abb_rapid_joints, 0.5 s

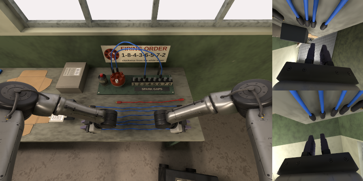R joints 87 23 -134 108 73 -107 5, 404 -270 79, -1 -85 -52, 100 -3 3, 19. L joints 86 25 -132 108 72 -108 5, 404 273 79, -1 85 -53, -100 -4 -4, 19. Torso joints 394. Base. Head 0 58. Camera 229 0 709, 53 0 -85, 0 -100 0
T_ROB_R: MoveAbsJ [87.1,23.3,-134.0,108.1,73.1,-107.1,5.4], vmax, fine, tool0;
T_ROB_R: g_MoveTo 18.9;
T_ROB_L: MoveAbsJ [86.1,24.8,-132.3,108.2,72.0,-108.5,5.0], vmax, fine, tool0;
T_ROB_L: g_MoveTo 18.9;
Set_torso [393.7];
Set_base [0.0,0.0,0.0];
Set_head [-0.1,57.9];

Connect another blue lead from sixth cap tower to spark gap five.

T_ROB_R: MoveAbsJ [85.1,22.4,-136.1,107.6,71.6,-107.6,4.8], vmax, fine, tool0;
T_ROB_L: MoveAbsJ [84.0,23.5,-134.2,107.8,70.9,-109.3,4.8], vmax, fine, tool0;
Set_base [-0.1,0.1,0.0];
